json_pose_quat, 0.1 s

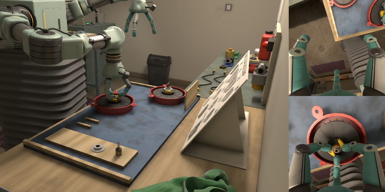R 461 -191 60, 0 -1 -100, -94 -34 0, 29, tips 0 -24 133, 19 11 133, -19 11 133. L 491 108 289, 0 0 -100, 0 -100 0, 142, tips 0 82 147, 71 -41 147, -71 -41 147. Base. Camera 767 -1119 452, -18 91 -37, 98 20 3
{"right": {"position": [0.461, -0.191, 0.060], "rotation": [0.002, 0.819, -0.574, 0.002], "gripper": 0.029, "thumb": [0.000, -0.024, 0.133], "index": [0.019, 0.011, 0.133], "middle": [-0.019, 0.011, 0.133]}, "left": {"position": [0.491, 0.108, 0.289], "rotation": [0.000, 1.000, 0.001, -0.001], "gripper": 0.142, "thumb": [0.000, 0.082, 0.147], "index": [0.071, -0.041, 0.147], "middle": [-0.071, -0.041, 0.147]}, "base": [0.000, 0.000, 0.000]}

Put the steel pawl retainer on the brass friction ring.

{"right": {"position": [0.460, -0.192, 0.062], "gripper": 0.030, "thumb": [0.000, -0.023, 0.133], "index": [0.020, 0.011, 0.133], "middle": [-0.020, 0.011, 0.133]}}
